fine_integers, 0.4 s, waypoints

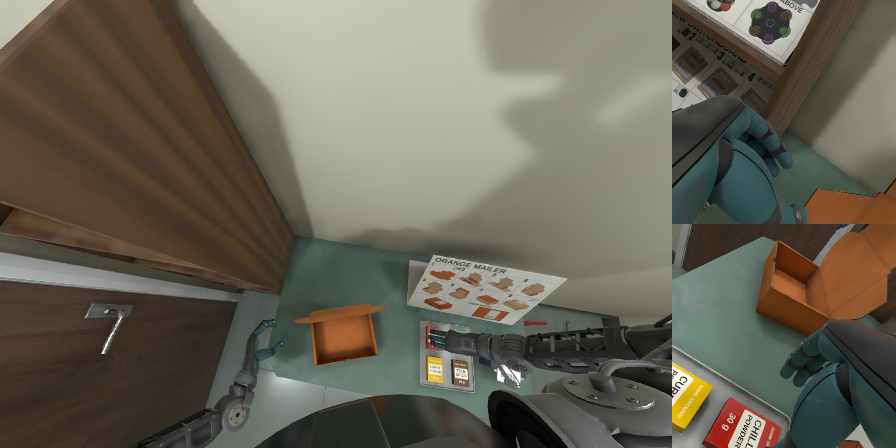R 33 -365 927, 1 1 -100, 35 94 1, 72, tips 15 3 124, 21 91 125, 4 90 125, -13 91 122. L 193 179 1008, 31 -81 -50, -93 -37 1, 36, tips 15 -21 125, 21 -72 125, 4 -73 125, -13 -73 122. Base. Head -12 69. Camera 215 -12 1810, 35 -8 -93, -21 -98 0
3297,-36455,92735,5531,30838,135,7215,1510,334,12432,2106,9051,12535,396,9047,12514,-1259,9106,12172,19259,17889,100772,19151,-12989,11027,3601,1495,-2133,12455,2124,-7196,12500,388,-7271,12539,-1284,-7295,12186,0,0,0,-2106,12007

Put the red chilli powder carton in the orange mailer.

3053,-36496,84190,5530,30838,134,7200,1486,303,12472,2103,9053,12537,398,8970,12539,-1256,9121,12172,19253,17885,100772,19151,-12988,11028,3605,1509,-2140,12457,2115,-7213,12496,390,-7275,12535,-1281,-7348,12180,0,1,0,-2111,12007
